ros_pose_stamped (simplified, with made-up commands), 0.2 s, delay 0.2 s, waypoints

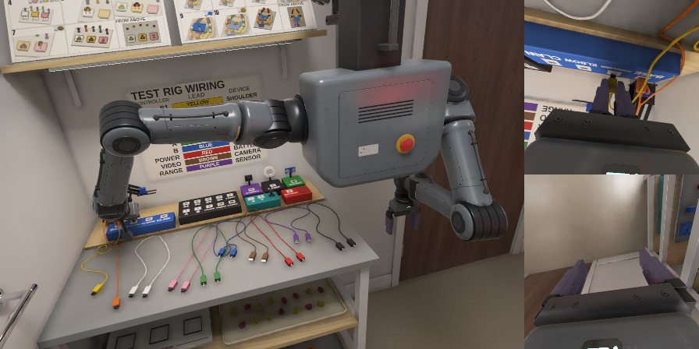R 175 -260 691, 0 0 -100, 0 100 0, 94. L 315 729 879, 78 3 -62, -3 100 0, 15. Base. Camera -727 391 1431, 90 -13 -41, -19 -98 -10
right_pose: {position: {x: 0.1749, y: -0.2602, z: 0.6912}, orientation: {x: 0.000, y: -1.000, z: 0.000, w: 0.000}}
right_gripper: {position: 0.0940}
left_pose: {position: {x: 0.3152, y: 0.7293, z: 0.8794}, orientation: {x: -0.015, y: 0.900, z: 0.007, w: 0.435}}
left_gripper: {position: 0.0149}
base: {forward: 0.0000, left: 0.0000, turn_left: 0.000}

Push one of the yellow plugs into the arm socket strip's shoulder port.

right_pose: {position: {x: 0.1751, y: -0.2599, z: 0.6912}, orientation: {x: 0.000, y: -1.000, z: 0.000, w: 0.000}}
left_pose: {position: {x: 0.3152, y: 0.7293, z: 0.8634}, orientation: {x: -0.015, y: 0.900, z: 0.007, w: 0.435}}
left_gripper: {position: 0.0000}
base: {forward: 0.0000, left: 0.0008, turn_left: 0.000}
